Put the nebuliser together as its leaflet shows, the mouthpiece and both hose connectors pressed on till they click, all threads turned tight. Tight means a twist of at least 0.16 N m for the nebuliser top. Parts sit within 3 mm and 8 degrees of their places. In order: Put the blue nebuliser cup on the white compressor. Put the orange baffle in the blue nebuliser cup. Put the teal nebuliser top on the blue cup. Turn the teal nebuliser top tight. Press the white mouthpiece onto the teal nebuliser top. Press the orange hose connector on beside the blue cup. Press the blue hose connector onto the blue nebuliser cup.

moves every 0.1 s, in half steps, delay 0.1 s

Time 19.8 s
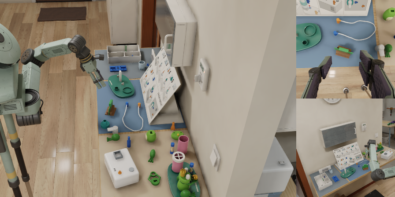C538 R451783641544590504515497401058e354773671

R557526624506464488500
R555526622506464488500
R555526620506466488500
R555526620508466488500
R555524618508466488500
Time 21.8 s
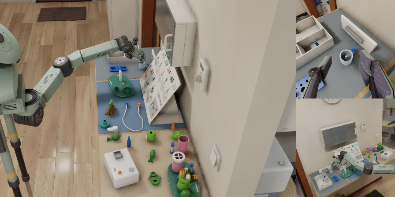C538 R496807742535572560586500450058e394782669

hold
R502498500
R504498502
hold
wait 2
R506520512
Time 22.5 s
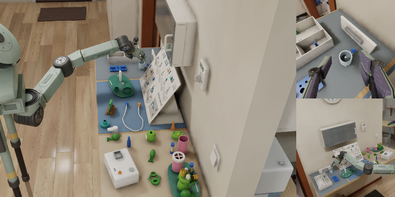C538 R497807742535572560586500450058e395782669

R513544525
R519564531
R519568531
R513556523
R509542514
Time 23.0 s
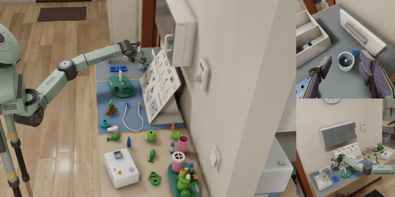C538 R500819748535572560586500450058e400788668

R504520508
R502508502
R500500500
hold
R500500500500500500478
hold
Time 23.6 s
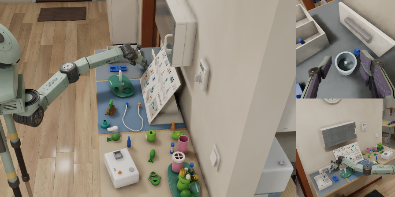C538 R501824750535572560586500450058e403791667

hold
hold
hold
hold
hold
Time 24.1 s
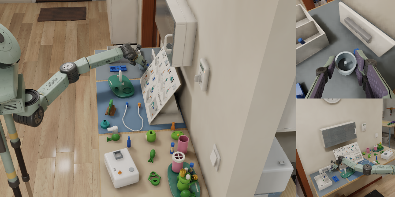C538 R501824750535572560586500450039e403791667

R500500500500500500496
R500494500
R500470496
R498442490500504500500
R495416464500510500500
R493406438500516500500
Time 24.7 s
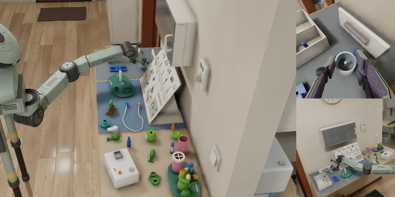C538 R501818749536572560586500449039e402788667

R490414412500522502500
R488430391498526502500
R487448379498528500500
R487460371498530500500e437492511
R485470367498530500500e448500510
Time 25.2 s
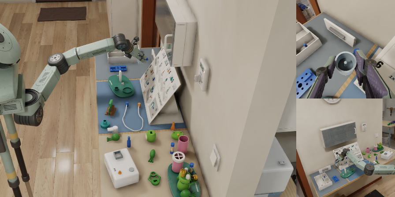C538 R499798724547572552574501432039e386779671

R485478367498530502500
R485482367498530502500
R485486365498530502500
R485490365498530500500
R487494365498530500500
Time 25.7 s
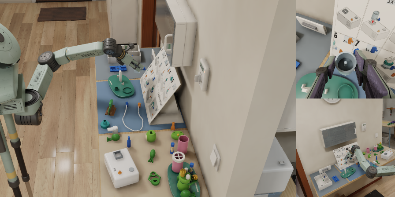C538 R495791689559572537553501415039e374778673

R485498367498528502500
R485498367498528502500
R486500363500530500500
R486502361500532500500
R486504363498530500500
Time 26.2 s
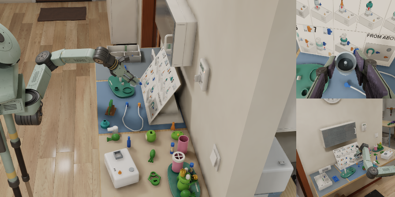C538 R491790653567572521529501404039e372777673

R485506365498530500500
R486508363498530500500
R487508365498530502500
R486510363498530502500
R485510365500530500500
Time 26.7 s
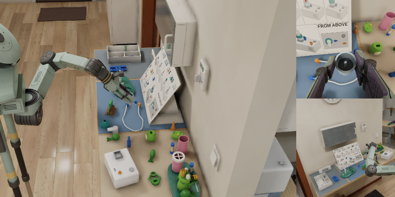C538 R487791616569572502501501400039e380776672

R483512365500530500500
R483512367498530500500
R485514369498530500500
R485516367498530500500
R483516365500528500500
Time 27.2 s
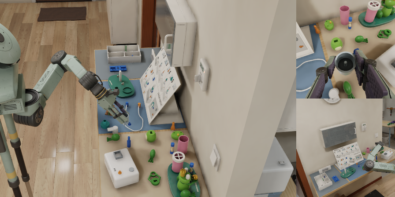C538 R483795580567572483475501403039e397772666

R483518369500526500500
R485518381498522500500
R488516399498516500500
R491514420
R494512442500504500500
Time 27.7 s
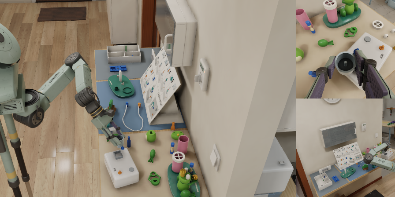C538 R479799547562572469455500411039e418766653

R495506470
hold
hold
hold
hold
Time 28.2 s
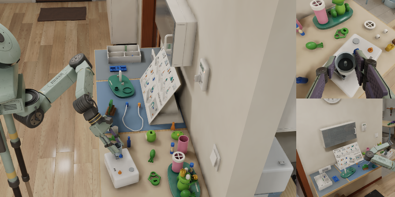C538 R478801539561572468453500412039e423764647

hold
R500502504
R502502508
R502504508500498498500
R500508504
R498510502
